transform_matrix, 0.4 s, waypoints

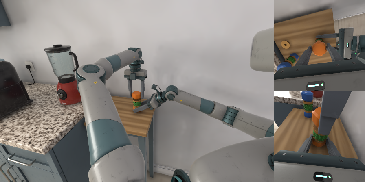R 738 136 878, 44 71 -55, 85 -52 0, 56. L 738 134 975, 0 0 -100, -52 -86 0, 66. Base. Camera -34 251 1388, 89 -14 -44, -18 -98 -5
right matrix: 0.284 0.852 0.439 0.738 0.466 -0.523 0.714 0.136 0.838 0.002 -0.546 0.878; gripper: 0.056
left matrix: 0.856 -0.516 -0.002 0.738 -0.516 -0.856 0.001 0.134 -0.002 0.001 -1.000 0.975; gripper: 0.066
base: 0.000 0.000 0.000

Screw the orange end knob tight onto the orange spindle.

right matrix: 0.285 0.852 0.439 0.738 0.465 -0.523 0.715 0.136 0.838 0.000 -0.545 0.878; gripper: 0.046
left matrix: 0.855 0.518 -0.002 0.737 0.518 -0.855 -0.002 0.134 -0.003 0.000 -1.000 0.975
